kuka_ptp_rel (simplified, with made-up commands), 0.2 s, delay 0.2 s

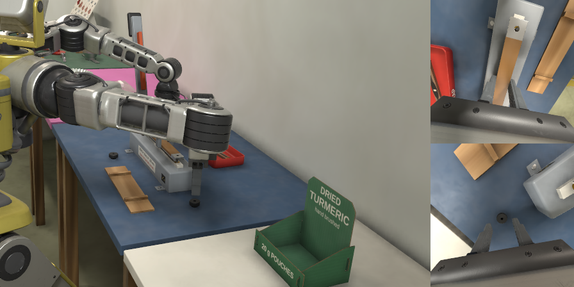R joints 97 84 -106 127 -95 82 -85, 323 -334 57, 0 0 -100, 78 62 0, 44. L joints 104 -15 -112 62 115 -74 133, 433 -132 89, 0 0 -100, -88 47 0, 26. Torso joints 333. Base. Camera -693 -1089 640, 77 54 -35, 59 -80 8

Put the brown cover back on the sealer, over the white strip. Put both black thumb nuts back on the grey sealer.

L: PTP_REL {A1 -0.51, A2 -0.01, A3 -0.26, A4 0.06, A5 -0.37, A6 0.40, A7 0.11}
L: GRIP(21.6)
